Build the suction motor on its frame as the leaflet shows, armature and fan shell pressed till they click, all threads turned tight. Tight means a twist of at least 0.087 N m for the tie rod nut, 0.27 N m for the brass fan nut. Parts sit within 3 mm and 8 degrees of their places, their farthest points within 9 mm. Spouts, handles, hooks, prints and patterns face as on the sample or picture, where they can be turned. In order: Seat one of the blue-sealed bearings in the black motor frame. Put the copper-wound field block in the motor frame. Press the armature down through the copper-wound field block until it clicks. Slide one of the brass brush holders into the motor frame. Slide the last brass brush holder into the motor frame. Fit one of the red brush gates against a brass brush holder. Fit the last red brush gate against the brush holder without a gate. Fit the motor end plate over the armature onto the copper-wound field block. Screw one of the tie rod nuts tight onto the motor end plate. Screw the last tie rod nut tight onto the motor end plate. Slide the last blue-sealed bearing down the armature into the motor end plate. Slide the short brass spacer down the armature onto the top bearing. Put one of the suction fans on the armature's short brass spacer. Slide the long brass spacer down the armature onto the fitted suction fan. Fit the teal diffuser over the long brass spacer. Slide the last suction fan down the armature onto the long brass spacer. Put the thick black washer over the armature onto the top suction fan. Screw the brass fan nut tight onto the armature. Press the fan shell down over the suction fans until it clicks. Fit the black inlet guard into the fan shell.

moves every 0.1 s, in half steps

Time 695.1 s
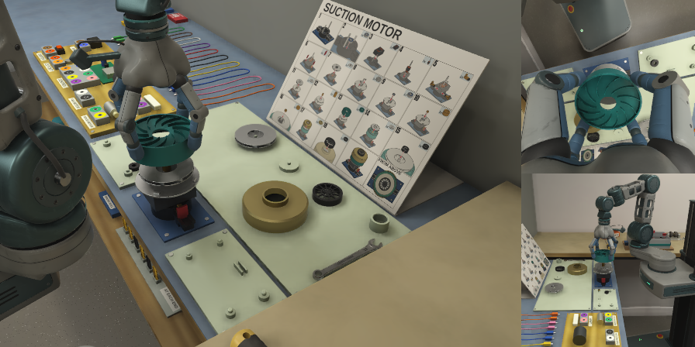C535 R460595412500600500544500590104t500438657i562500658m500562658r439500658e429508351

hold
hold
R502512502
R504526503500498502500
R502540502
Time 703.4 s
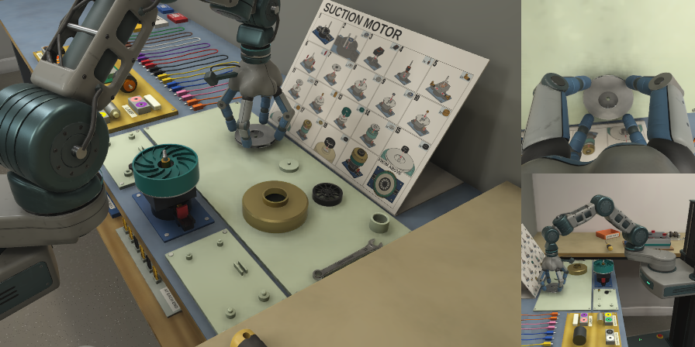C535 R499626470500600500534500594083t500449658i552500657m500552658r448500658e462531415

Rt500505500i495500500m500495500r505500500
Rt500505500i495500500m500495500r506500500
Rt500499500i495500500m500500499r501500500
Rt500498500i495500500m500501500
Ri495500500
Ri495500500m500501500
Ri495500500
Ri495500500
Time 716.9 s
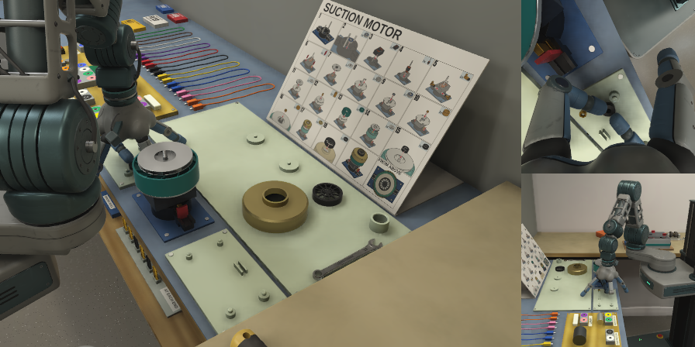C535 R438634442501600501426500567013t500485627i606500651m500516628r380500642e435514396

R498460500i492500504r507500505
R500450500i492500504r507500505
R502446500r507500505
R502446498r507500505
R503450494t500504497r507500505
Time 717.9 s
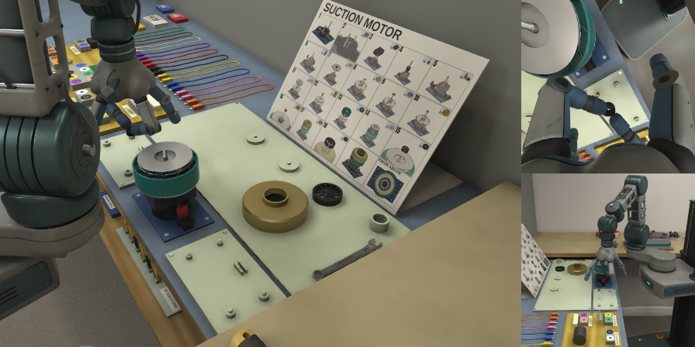C535 R442612437500600500426500567013t500484628i597500656m500516627r400500655e435508377

R551458437
R562456422502500500500
R565462415
R563470416500500498500
R551486435
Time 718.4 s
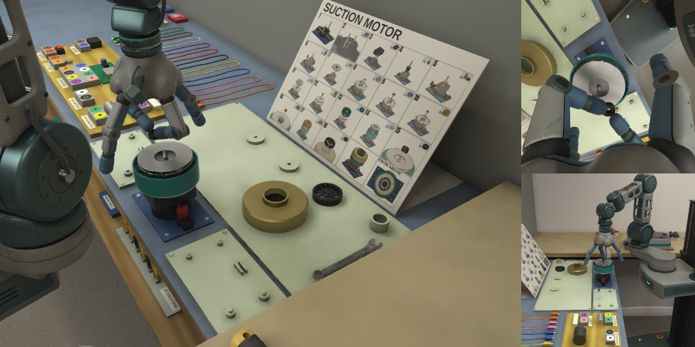C535 R458602416501600502426499567013t500484628i597500656m500516627r402500656e432508356

R532506459
R516516481
hold
hold
hold
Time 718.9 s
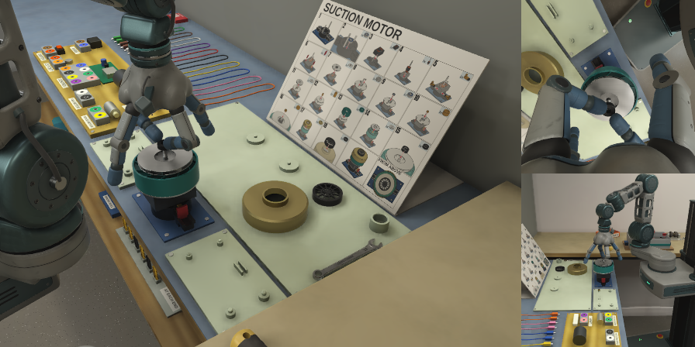C535 R461604412501600501426500567013t500484628i597500656m500516627r402500656e430508353

hold
R498502500500500498500
R498504500
R498506500
R500508502
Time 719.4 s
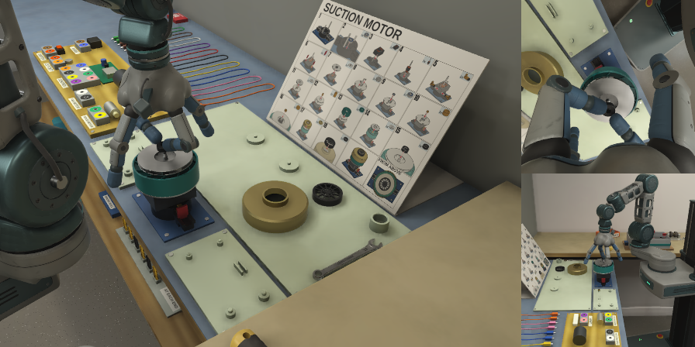C535 R461605412502600502426500567013t500484628i597500656m500516627r402500656e430508353

R500510500
R500512500
R500512500
R500510500
R500510500
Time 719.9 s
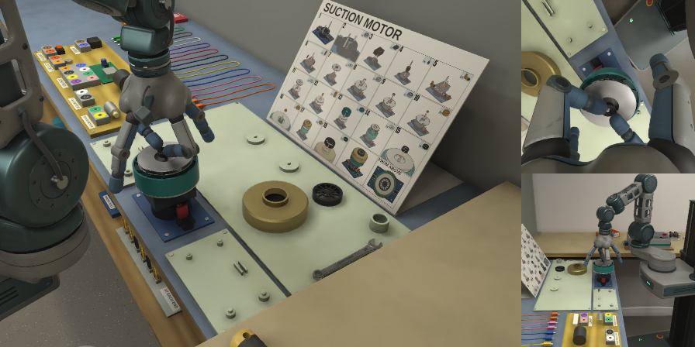C535 R461608412502600502426500567013t500484628i597500656m500516627r402500656e431508355

R500510500
R500510500
R500510500
hold
hold
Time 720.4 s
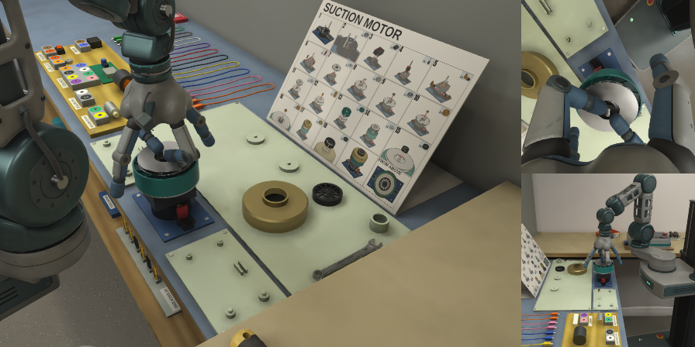C535 R461610412502600502426500567013t500484628i597500656m500516627r402500656e432507356

hold
hold
hold
Rt500502498m500496497
Rt500501500m500499500
Rt500498500m500502500
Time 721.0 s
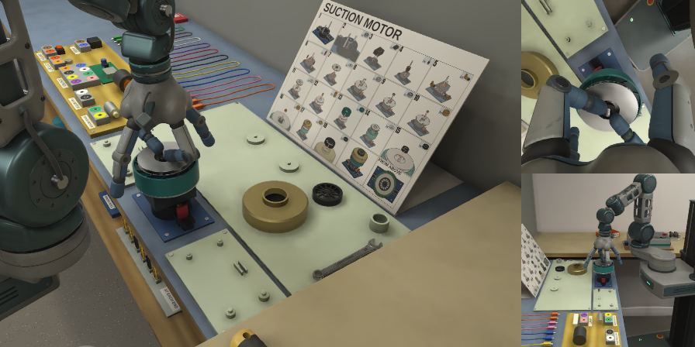C535 R461610412502600502426500567013t500484628i597500656m500516627r402500656e432507356

hold
R500494500
R500482500498500502500m500500499
R500474500497500504500i509500495m500499500r491500495
R500476502i517500490r485500491
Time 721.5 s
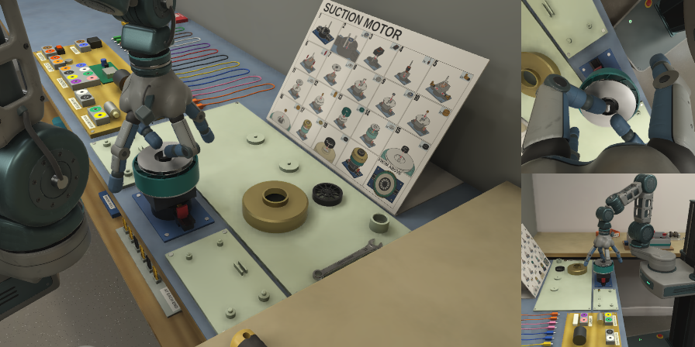C535 R460607412501600501426500567016t500483628i599500655m500518627r401500655e431508355

R498480508500508502500i518500489r480500487
R492482521500524500500i516500489r484500489
R485490536500542500500i512500491r489500491
R480500551500558500500r493500494
R476510559500568500500i505500496m500501500r495500496
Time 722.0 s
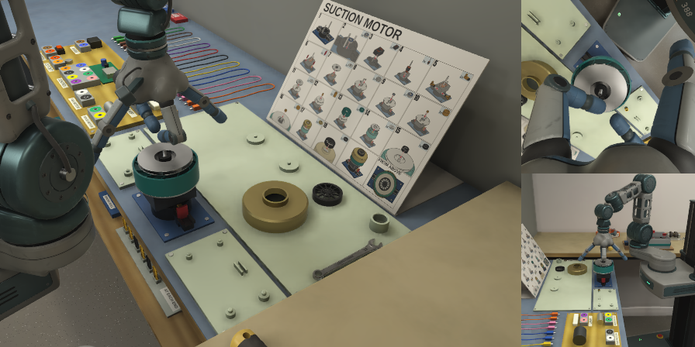C535 R458604419500600500448500585015t500483628i621500641m500517627r379500641e432508359

R474516562500572500500
R477518557500566500500i502500498
R481518545500552500500i501500499
R486518530502538500500
R492514521502526500500
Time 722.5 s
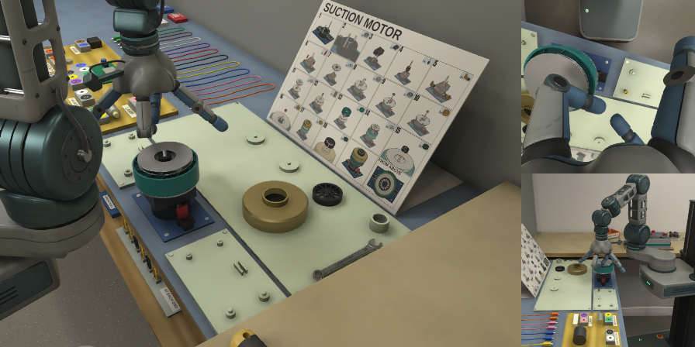C535 R452608432501600500498500600016t500483628i624500638m500518627r376500638e435508372

R492516519500524502500e508506522
R488528530500534500500e511512539
R485546538502544500500
R484560542502546500500
R485560536502542500500
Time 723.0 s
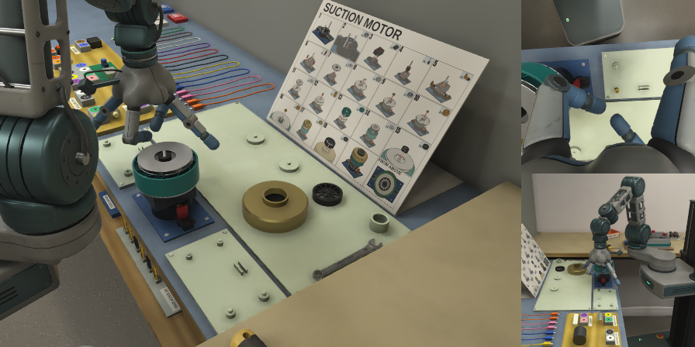C535 R449616439500600500527500596016t500483628i624500638m500518627r376500638e438510383

R489546524502530500500
R493528513502518500500
R499512506
R500502502
hold
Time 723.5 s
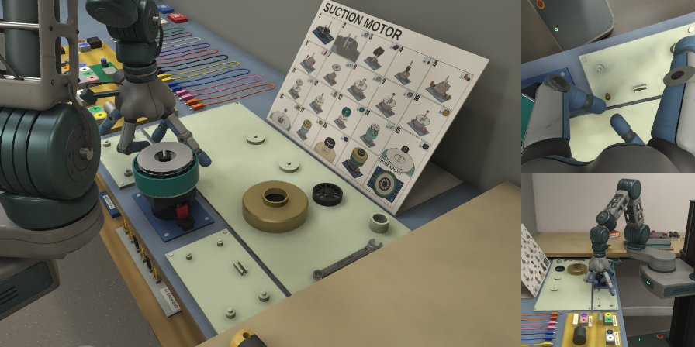C535 R447625444500600500546500589016t500483628i624500638m500518627r376500638e438512390

hold
R500512500500502500500
R500524500500504500500
R500530498498504500500
R500528498500504500500
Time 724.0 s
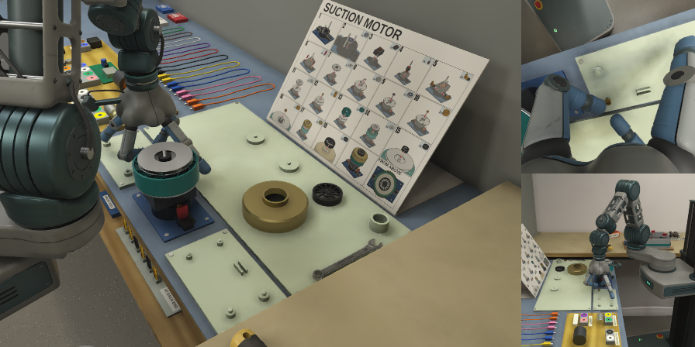C535 R447630444500600500548500588016t500483628i624500638m500518627r376500638e439513393

R500524498
R502518500
R502516500
R500516500
R500510500
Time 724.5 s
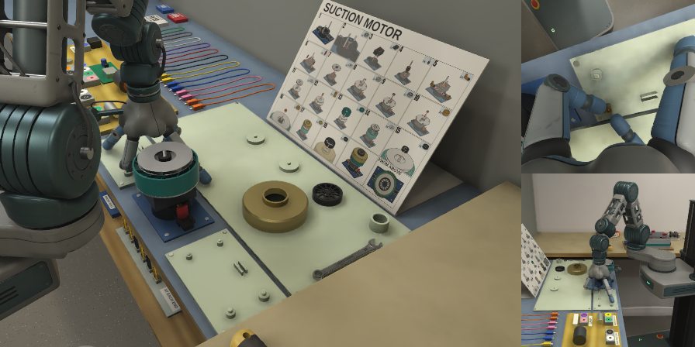C535 R447634444500600500548500588016t500483628i624500638m500518627r376500638e439515397

hold
hold
Rt500505499m500495500
hold
Rt500505500m500495500
Rt500505500m500495500
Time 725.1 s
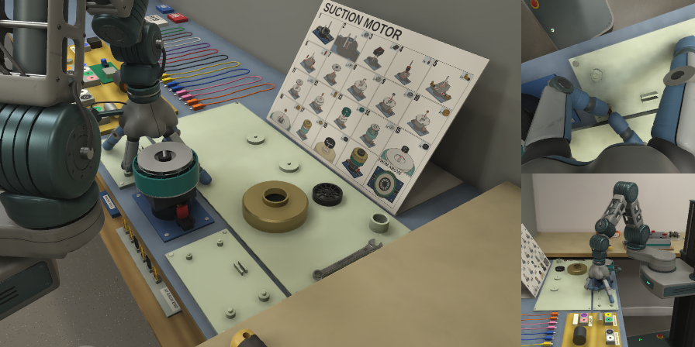C535 R447635444500600500548500588006t500488627i624500638m500513627r376500638e439515397

Rt500505500m500495500
Rt500505500m500495500
Rt500500499m500500499
Rt500501498i498500501m500498497r501500501
Rt500502497i494500505m500495495r504500503
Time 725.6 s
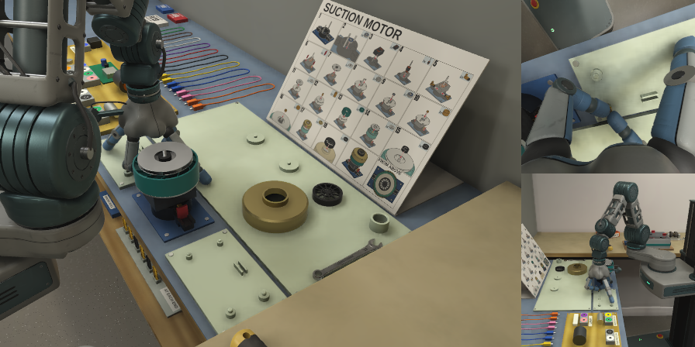C535 R448635444500600500548500588002t500490627i623500639m500511627r376500639e439515397

Rt500503497i493500506m500495495r507500506
Ri493500505
R500498500i493500505r507500505
R500484500i493500505r507500505
R500468500i493500505r507500505
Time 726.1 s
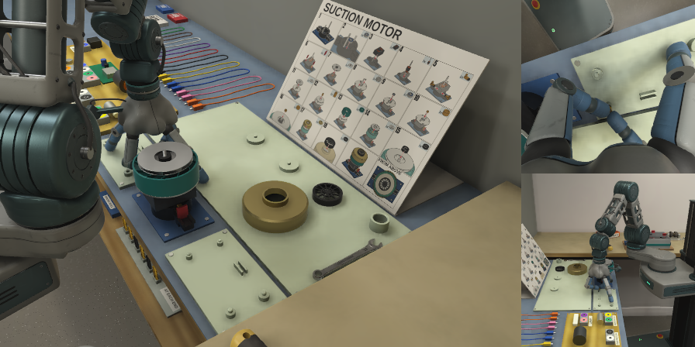C535 R447632444500600500548500588002t500490627i615500645m500511627r384500644e439515396

R500454500i493500505r507500505
R500446500i494500504r507500505
R501442496i494500504r507500505
R504438491498498500500i494500504r507500504
R508428479498494500500i495500503r507500504
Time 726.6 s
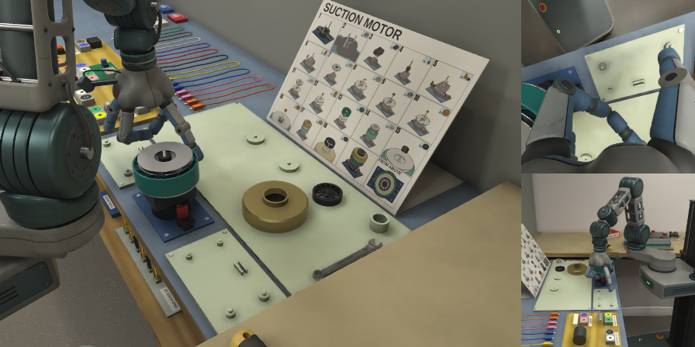C535 R448619443500600500548500588002t500490627i608500650m500511627r392500650e437510386

R512420468500492500500i495500503r508500504
R515432462500490500500i495500503
R515452464498490500500i495500503r506500503
R512472472498492500500i495500503
R511486474500494500500i495500503r503500502
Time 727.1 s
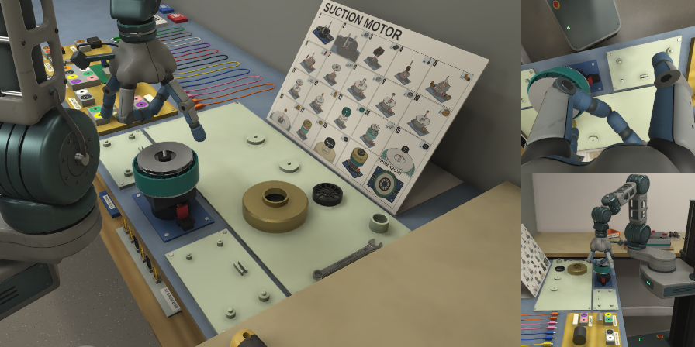C535 R451603434500600500540499592002t500490627i600500655m500511627r402500655e435508371

R517494454500490500500
R527496434498484502500
R534494417498478502500
R535498413500476500500
R525510434500482500500
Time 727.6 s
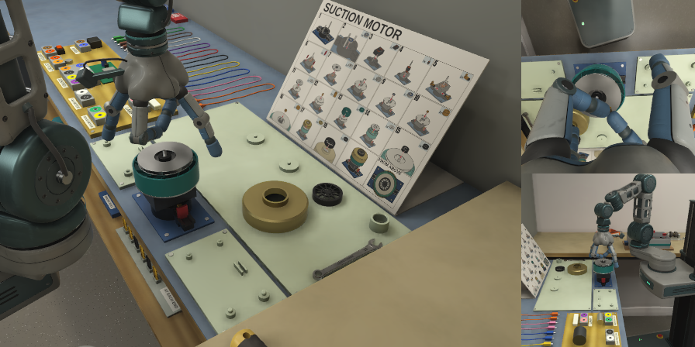C535 R458602417500600500526500597002t500490627i597500656m500511627r403500656e432507357

R513518464498492500500
R506516489498498500500
hold
hold
hold
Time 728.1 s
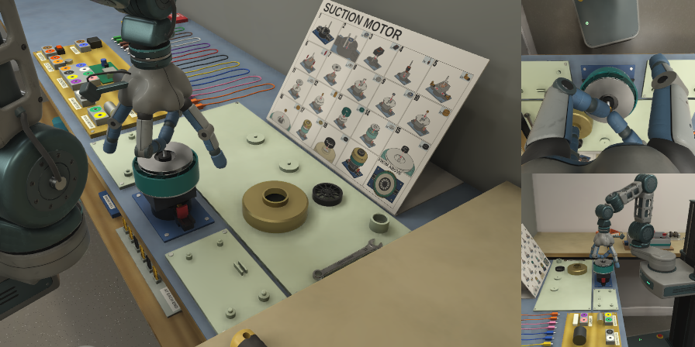C535 R460605412500600500522500598002t500490627i597500656m500511627r403500656e431507355

hold
hold
hold
R502502500500498500500
R502504500
R500506500
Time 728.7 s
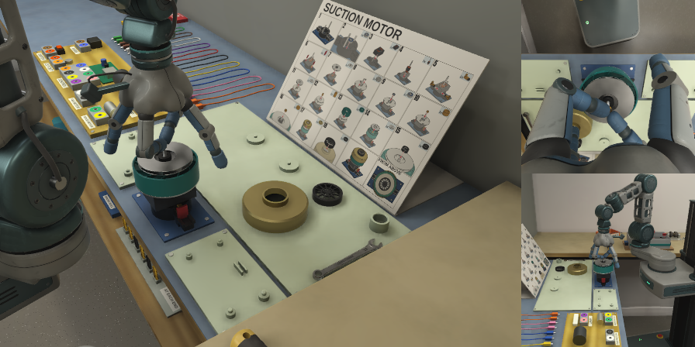C535 R460605412500600500521500598002t500490627i597500656m500511627r403500656e431507355

R500508500
R500508500
R500508498
R500508498
R500506500
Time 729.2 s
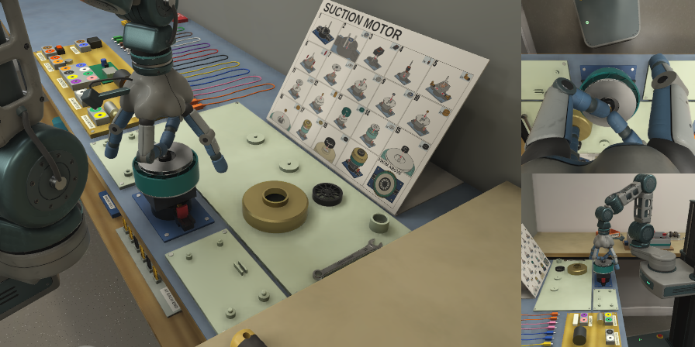C535 R460608412500600500521500598002t500490627i597500656m500511627r403500656e432507356

R500504500
hold
hold
R500500500500524500500t500501499m500497498
R498500502500546498500t500500501m500499500
R498500502500554498500t500498500m500502500
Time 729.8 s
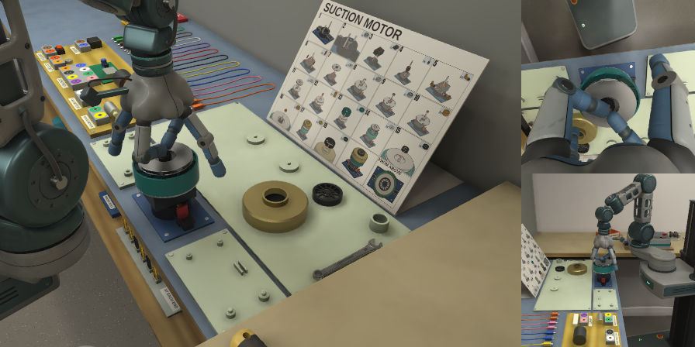C535 R460608412500600500537500593002t500490627i597500656m500511627r403500656e432507356

R500500500500554500500t500496500m500504500
R500500500500556500500
R500500500500552500500t500497500i512500493m500502500r488500493
R500502500500532500500i515500491r483500490
R498504500i515500491r482500489
